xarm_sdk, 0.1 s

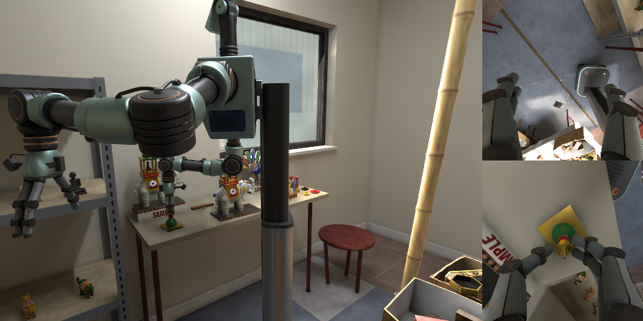R 390 -247 88, 0 0 -100, -28 96 0, 27, tips 0 -22 145, 12 22 146, -12 21 147. L 406 449 338, 1 -1 -100, 0 -100 1, 126, tips 0 75 145, 12 -74 147, -12 -74 147. Base. Camera -54 976 550, 7 -98 -17, -100 -7 -2
right.set_servo_cartesian([389.9, -246.9, 88.2, -179.9, 0.1, -163.5])
right.set_gripper_position(180)
right.move_thumb(0.0, -22.4, 145.2)
right.move_index(11.5, 21.5, 146.1)
right.move_middle(-11.5, 21.3, 146.6)
left.set_servo_cartesian([405.9, 449.1, 338.4, 179.7, -0.4, 0.1])
left.set_gripper_position(850)
left.move_thumb(0.0, 75.1, 145.5)
left.move_index(11.5, -74.1, 146.5)
left.move_middle(-11.5, -74.1, 146.5)
base.move(0.0, 0.0, 0.0)

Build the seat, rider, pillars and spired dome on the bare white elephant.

right.set_servo_cartesian([391.0, -246.7, 88.1, -179.9, 0.0, -133.0])
right.set_gripper_position(182)
right.move_thumb(0.0, -21.8, 145.1)
right.move_index(11.5, 21.6, 146.1)
right.move_middle(-11.5, 21.0, 147.0)
base.move(0.0, 0.1, 0.0)
